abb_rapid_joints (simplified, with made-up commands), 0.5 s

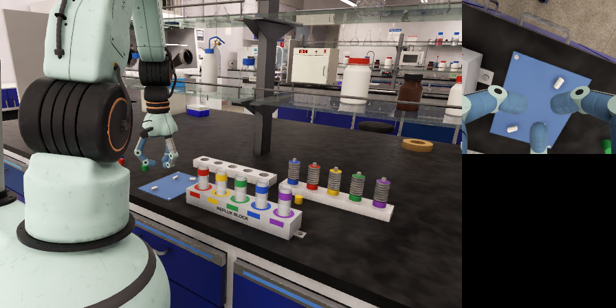R joints -30 12 133 -10 28 -42, 280 168 904, 0 -1 -100, 17 98 -1, 26, tips 0 -21 133, 18 11 133, -18 10 132. Torso joints 260. Base. Camera -284 -437 1205, 79 53 -31, 56 -83 2
MoveAbsJ [-29.6,11.8,133.3,-10.2,27.8,-41.6], v10, fine, tool0;
g_MoveTo 25.8;
Set_thumb [0.0,-21.2,132.9];
Set_index [17.9,10.6,132.9];
Set_middle [-18.0,10.2,132.4];
Set_torso [260.2];
Set_base [0.0,0.0,0.0];

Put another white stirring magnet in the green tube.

MoveAbsJ [-33.3,21.6,131.5,-14.0,20.0,-33.8], v150, fine, tool0;
Set_index [17.8,10.5,132.9];
Set_middle [-19.0,10.8,132.5];
